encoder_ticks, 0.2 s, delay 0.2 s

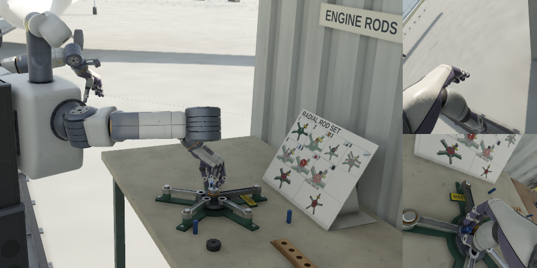R joints 103 53 -117 121 -123 93 -57, 497 -295 66, -2 -3 -100, 60 -80 1, 18, tips 15 30 125, 24 63 125, 6 64 126, -10 42 56, -22 42 52. L joints 99 90 -85 120 -113 80 -125, 470 451 202, 0 0 -100, -91 -42 0, 96, tips 15 12 123, 21 -106 124, 4 -106 125, -13 -107 122, -28 -104 102. Torso joints 682. Base. Camera -609 -1533 796, 61 72 -32, 77 -64 3
3215,2649,717,3422,644,3109,1401,18,15,30,125,24,63,125,6,64,126,-10,42,56,-22,42,52,3177,3070,1078,3415,760,2964,631,96,15,12,123,21,-106,124,4,-106,125,-13,-107,122,-28,-104,102,682,0,0,2048

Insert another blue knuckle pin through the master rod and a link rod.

3223,2653,722,3423,655,3117,1397,27,15,25,124,24,67,125,6,67,125,-10,40,63,-21,39,58,3177,3070,1078,3415,760,2964,631,96,15,12,123,21,-106,124,4,-106,125,-13,-107,122,-28,-104,102,682,0,0,2048
